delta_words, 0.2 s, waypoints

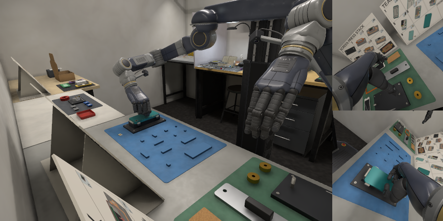R -119 345 792, 0 100 0, 63 0 -78, 4, tips 17 33 106, 18 61 107, 6 44 74, -10 40 66, -21 39 60. L 208 194 387, 0 100 0, 77 0 63, 96, tips 15 12 123, 21 -106 124, 4 -106 125, -13 -107 122, -28 -104 102. Base. Camera 386, -2 38 93, 100 5 0

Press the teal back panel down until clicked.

R down 5 near 1 open 1t500500500i499500501m500500500r499500500l501500501 L tipaway 0 B500500500
